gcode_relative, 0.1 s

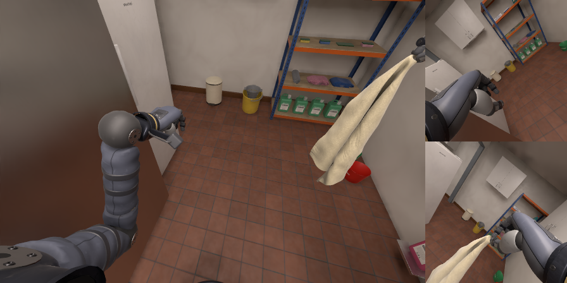R 555 -276 581, 47 16 -87, 82 28 50, 0, tips 16 40 124, 17 55 125, 7 45 63, -10 43 56, -22 41 51. L 496 216 327, 36 -4 -93, -92 12 -36, 8, tips 15 -31 125, 15 -63 125, 7 -43 74, -10 -40 66, -21 -39 60. Base. Head 14 45. Camera 130 20 689, 69 17 -71, 24 -97 0

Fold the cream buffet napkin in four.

T2 G91 G1 X0.0 Y0.0 Z0.0 A0.0 B0.0 C0.0 S7.7
M100 (base) 21.4 0.0 0.0
